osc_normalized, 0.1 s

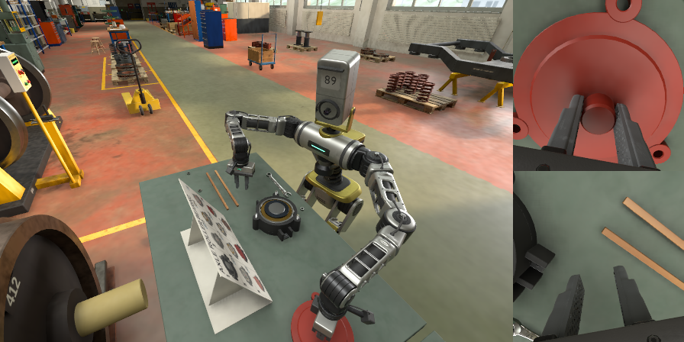R 418 -153 104, 0 1 -100, 60 -80 -1, 32. L 559 431 30, 0 0 -100, 95 32 0, 31. Base. Camera 888 539 774, -51 -64 -58, -78 62 0

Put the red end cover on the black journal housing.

[0.047, -0.169, -0.002, 0.006, 0.001, 0.054, 0.42, 0.000, 0.000, 0.000, 0.000, 0.000, 0.000, 0.64, 0.000, 0.000, 0.000]
